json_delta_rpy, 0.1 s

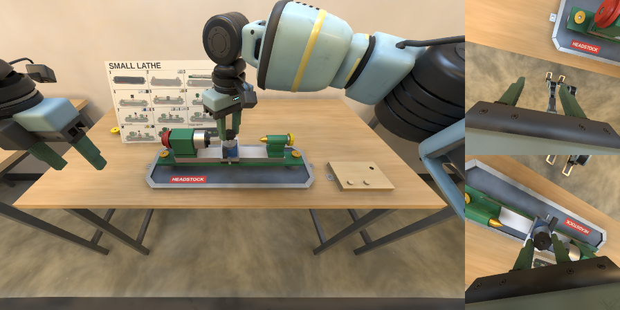R 539 10 173, 0 1 -100, -64 77 1, 35. L 396 297 212, 1 0 -100, 1 -100 0, 69. Base. Head 0 46. Camera 198 0 441, 69 0 -72, 0 -100 0

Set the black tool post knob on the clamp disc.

{"right": {"position": {"x": -0.1, "y": 0.2, "z": -4.4}, "grip": 0.00}}
